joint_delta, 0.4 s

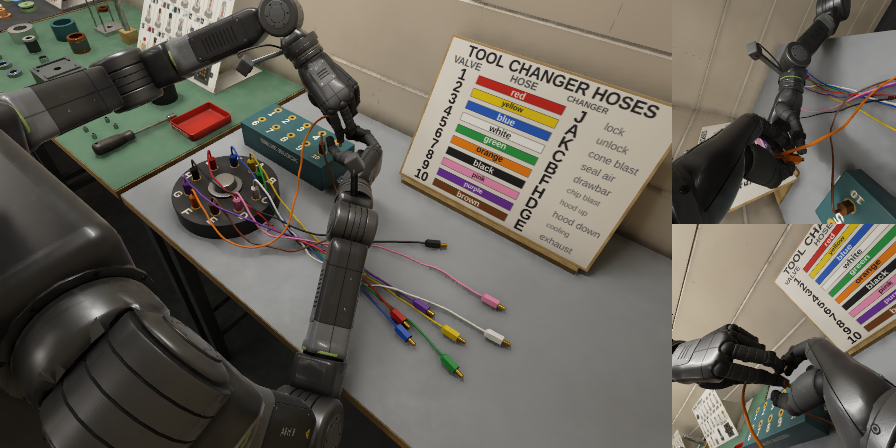R joints 19 6 -22 103 32 -29 73, 549 18 164, 31 95 0, 95 -31 0, 30, tips 15 24 124, 24 69 125, 6 69 125, -10 40 66, -22 39 59. L joints 77 22 -59 76 94 -77 -67, 550 23 180, 33 -11 -94, 31 95 0, 9, tips 15 -32 124, 24 -56 126, 6 -56 124, -11 -43 56, -22 -42 51. Torso joints 314. Base. Camera 17 -406 645, 53 43 -73, 64 -77 0

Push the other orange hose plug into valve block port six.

R489548499523523511517499t500500500i500500500m500500500r500500499l500500500 L517498506496508485508491t503491498i498508497m500502499r500500500l501501500 B500500500
